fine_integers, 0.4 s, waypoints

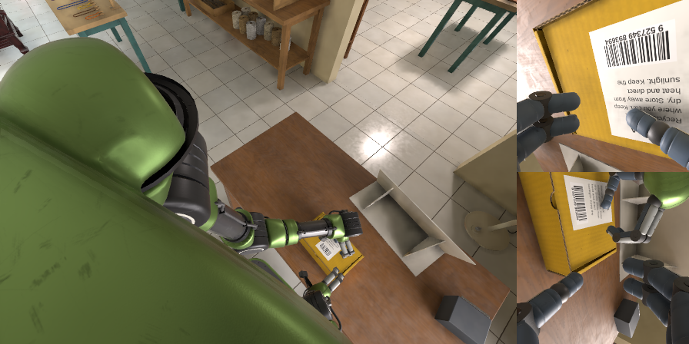R 295 -113 945, 82 -13 -56, 55 -9 83, 40, tips 0 -29 145, 12 28 146, -12 28 147. L 428 -89 874, -13 -48 -87, 44 75 -49, 41, tips 0 30 129, 12 -28 130, -12 -28 130. Base. Camera 79 44 1810, 35 34 -88, 70 -72 0
29487,-11324,94537,17384,14798,7849,3963,0,-2871,14515,1152,2807,14639,-1152,2797,14672,42801,-8867,87353,-7428,-29366,8119,4052,0,2953,12941,1152,-2807,13044,-1151,-2812,13044,0,0,0

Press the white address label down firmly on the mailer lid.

29461,-11314,94536,17381,14799,7848,3958,0,-2879,14510,1152,2819,14632,-1152,2790,14639,44896,-9192,86888,-7425,-29391,8130,4052,0,2976,12947,1151,-2754,13031,-1152,-2822,13035,-4,5,-1
